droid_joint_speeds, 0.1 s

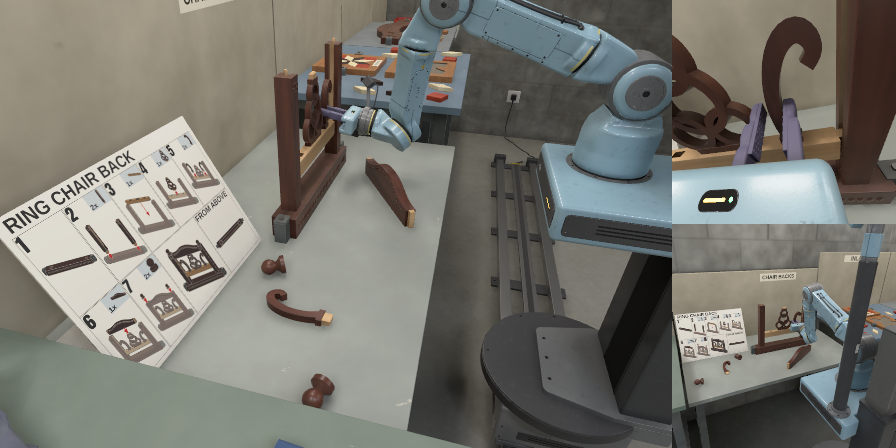R joints -2 64 -12 109 36 -114 -129, 708 -62 193, 98 0 18, 1 -100 -4, 20. Torso joints 514. Base. Camera 386 1045 573, 22 -82 -53, -96 -27 1

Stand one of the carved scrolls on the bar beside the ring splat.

[0.10, -0.05, 0.03, 0.13, -0.11, -0.10, 0.20, 0.72, 0.000, 0.000, 0.000, 0.00]
